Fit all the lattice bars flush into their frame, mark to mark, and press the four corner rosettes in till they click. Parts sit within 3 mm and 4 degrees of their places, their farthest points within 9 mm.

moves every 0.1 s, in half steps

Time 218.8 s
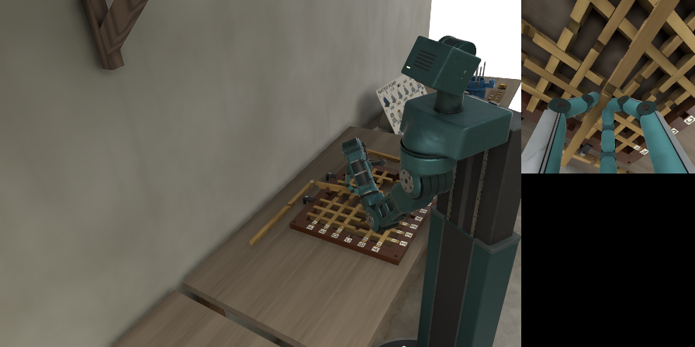C532 R568751597500600499452500412008t500477653i506503647m494503647e574731530

R500514500e499522504
hold
hold
hold
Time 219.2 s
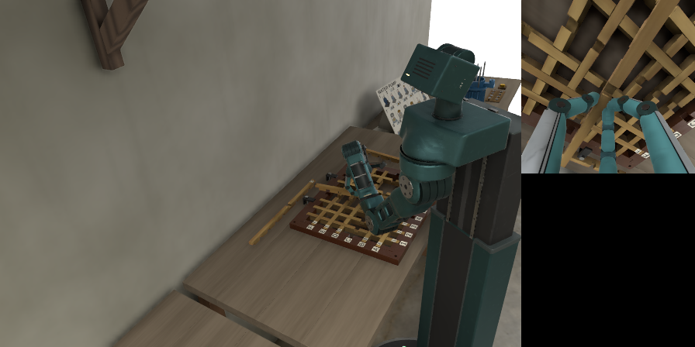C532 R568753597500600500452500412008t500477653i506503647m494503647e574734530

hold
R511500510500502500500
R523500520502504500500
R537500534502504500500
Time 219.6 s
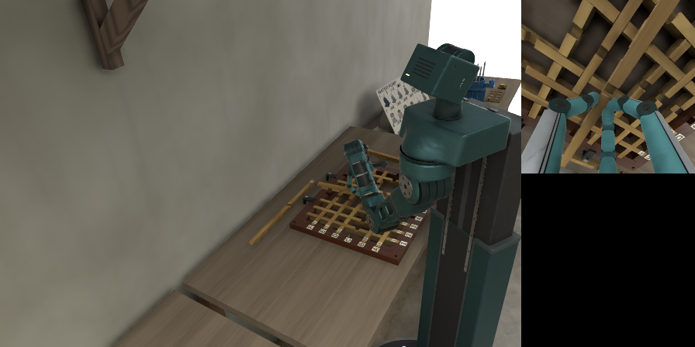C532 R571753600500600500450500413008t500477653i506503647m494503647e575733531

R546500541502506500500
R559498553502506498500
R568498561502508498500
R573502566502508498500
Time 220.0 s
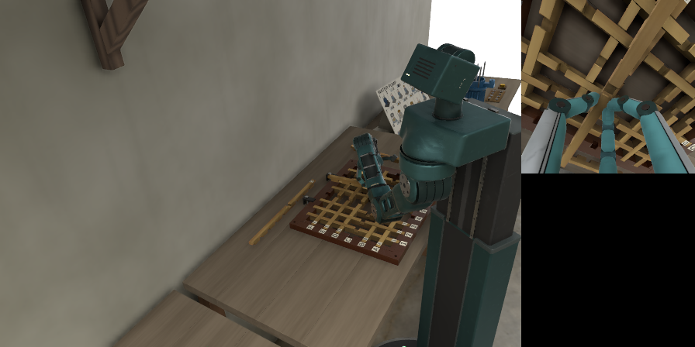C532 R583753611501600501446501416008t500477653i506503647m494503647e580729538

R573504566502508500500
R566508561502508500500
R555514549502506498500
R537522534502504498500
